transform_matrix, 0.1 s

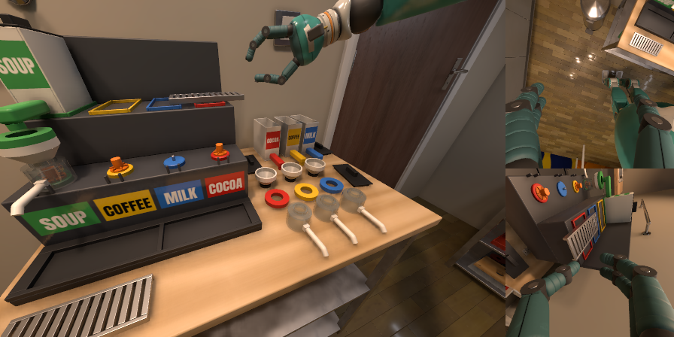R 532 -342 284, 54 73 -41, 26 32 91, 29, tips 0 -23 145, 12 23 147, -12 22 147. L 265 339 362, 0 0 -100, 0 -100 0, 126, tips 0 75 145, 12 -74 147, -12 -74 147. Base. Head -38 31. Camera 179 -55 285, 67 -52 -52, -61 -79 0
right matrix: -0.799 0.261 0.542 0.532 0.601 0.323 0.731 -0.342 0.015 0.910 -0.415 0.284; gripper: 0.029; thumb: 0.000 -0.023 0.145; index: 0.012 0.023 0.147; middle: -0.012 0.022 0.147
left matrix: 1.000 -0.001 0.000 0.265 -0.001 -1.000 0.001 0.339 0.000 -0.001 -1.000 0.362; gripper: 0.126; thumb: 0.000 0.075 0.145; index: 0.012 -0.074 0.147; middle: -0.012 -0.074 0.147
base: 0.000 0.000 0.000
head: -0.661 0.547

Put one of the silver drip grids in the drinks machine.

right matrix: -0.871 0.153 0.467 0.533 0.491 0.260 0.831 -0.340 0.005 0.953 -0.302 0.263; thumb: 0.000 -0.024 0.145; index: 0.012 0.023 0.146
